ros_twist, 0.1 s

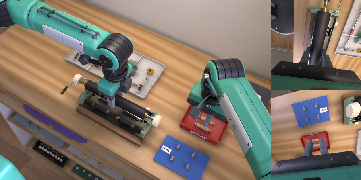R 563 -371 121, -1 1 -100, 2 100 1, 22. L 494 -117 109, 0 0 -100, 100 1 0, 35. Base. Camera 102 -382 812, 52 27 -81, 51 -86 5

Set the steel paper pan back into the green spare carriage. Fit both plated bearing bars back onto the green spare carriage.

right_twist: {linear: {x: 0.000, y: 0.000, z: 0.000}, angular: {x: 0.00, y: 0.00, z: 0.00}}
right_gripper: {position: 0.022}
left_twist: {linear: {x: 0.000, y: -0.006, z: -0.056}, angular: {x: 0.00, y: 0.00, z: 0.00}}
left_gripper: {position: 0.000}
cmd_vel: {linear: {x: 0.000, y: 0.000}, angular: {z: 0.00}}
